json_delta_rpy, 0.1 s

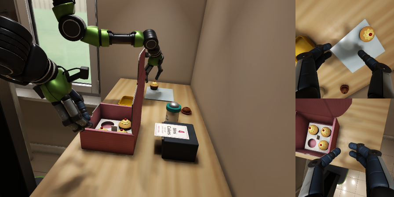R 443 -100 163, 42 22 -88, 41 -91 -3, 20, tips 0 -19 145, 12 18 147, -12 18 147. L 503 495 107, -15 11 -98, 61 79 0, 66, tips 0 42 146, 12 -41 147, -12 -41 146. Base. Camera 672 -443 418, -17 89 -42, 97 22 8

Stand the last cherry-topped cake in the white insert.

{"right": {"grip": 0.15}, "left": {"position": {"x": 2.2, "y": 19.9, "z": -2.6}, "rotation": {"roll": 0.8, "pitch": 0.9, "yaw": 0.0}}}
